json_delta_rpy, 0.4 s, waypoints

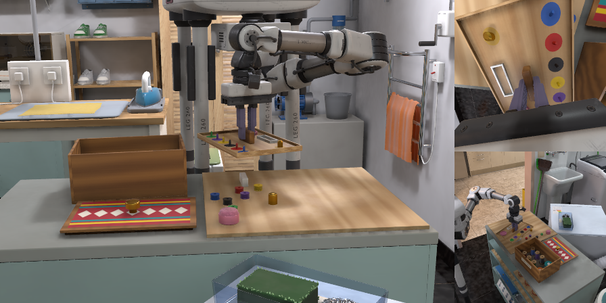R 589 -149 127, -1 0 -100, 15 -99 0, 14. Base. Camera 1835 -526 390, -94 25 -23, 26 97 -2

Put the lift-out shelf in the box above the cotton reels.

{"arm": {"position": {"x": -12.7, "y": -67.8, "z": 23.2}, "rotation": {"roll": -0.1, "pitch": -0.2, "yaw": -26.0}, "grip": 0.00}, "base": {"forward": -0.1, "left": 0.0, "turn_left": 0.0}}
